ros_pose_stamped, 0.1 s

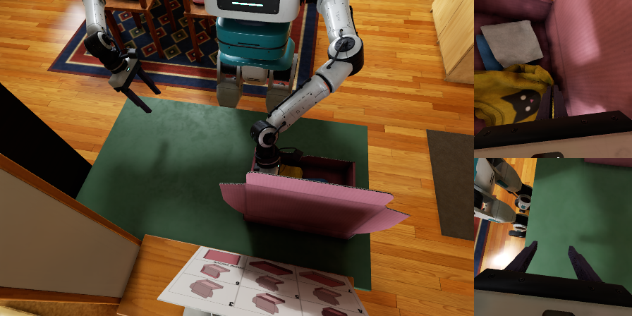R 386 -325 117, 0 38 -93, 100 -3 -2, 81. L 691 199 73, 44 26 -86, 89 0 45, 4. Base. Camera 986 180 903, -46 -15 -87, -22 97 -5
right_pose: {position: {x: 0.3863, y: -0.3249, z: 0.1174}, orientation: {x: -0.705, y: -0.683, z: -0.132, w: 0.139}}
right_gripper: {position: 0.0812}
left_pose: {position: {x: 0.6908, y: 0.1994, z: 0.0726}, orientation: {x: 0.661, y: 0.702, z: 0.254, w: 0.072}}
left_gripper: {position: 0.0044}
base: {forward: 0.0000, left: 0.0000, turn_left: 0.000}

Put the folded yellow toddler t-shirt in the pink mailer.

right_pose: {position: {x: 0.3863, y: -0.3246, z: 0.1176}, orientation: {x: -0.705, y: -0.683, z: -0.132, w: 0.139}}
left_pose: {position: {x: 0.6933, y: 0.2026, z: 0.0645}, orientation: {x: 0.656, y: 0.706, z: 0.257, w: 0.079}}
left_gripper: {position: 0.0019}
base: {forward: 0.0002, left: 0.0000, turn_left: 0.000}
